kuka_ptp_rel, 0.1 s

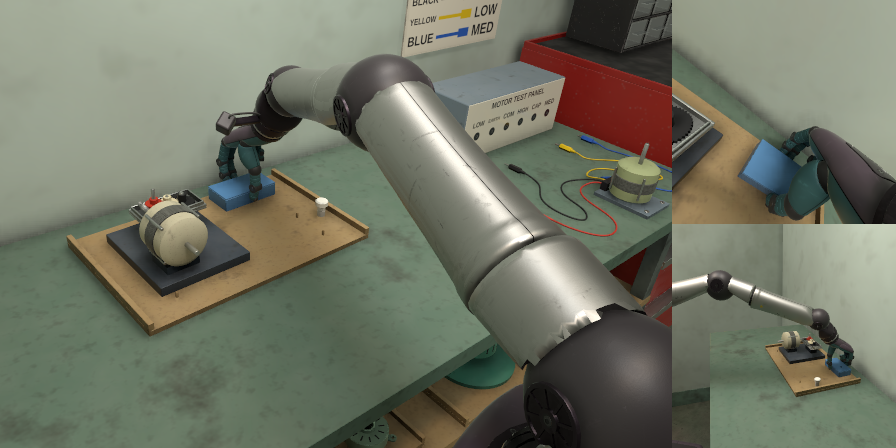R joints 33 78 -10 31 32 39 -36, 724 -408 31, 0 0 -100, 96 -26 0, 52, tips 15 12 124, 24 79 125, 6 79 126, -10 40 66, -22 39 60. Torso joints 680. Camera 72 363 585, 43 -73 -53, -84 -54 6

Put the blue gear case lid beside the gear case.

GRIP(35.6)
SET_thumb({thumb_x 1.0, thumb_y 11.4, thumb_z -2.4})
SET_index({index_x -0.5, index_y -5.1, index_z -1.0})
SET_middle({middle_x 0.0, middle_y -5.1, middle_z -1.0})
SET_ring({ring_x 0.0, ring_y 0.0, ring_z -1.5})
SET_little({little_x 0.1, little_y 0.0, little_z -1.1})
